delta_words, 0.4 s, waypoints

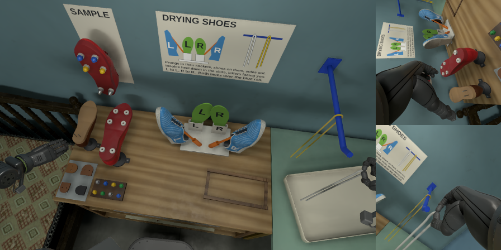R 477 631 201, 7 87 49, 12 -50 86, 0, tips 15 30 91, 16 43 92, 6 37 53, -9 36 47, -19 35 43. L -506 861 341, -22 77 60, -94 0 -34, 81, tips 12 10 103, 18 -89 104, 3 -90 105, -11 -90 102, -23 -87 86. Base. Camera 1953, 0 88 47, 100 -1 0

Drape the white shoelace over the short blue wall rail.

R down 1 tipaway 0 open 1t500504498i501495497m500500501r500499501l501500500 L right 0i500501500m500500500r500500500 B500500500
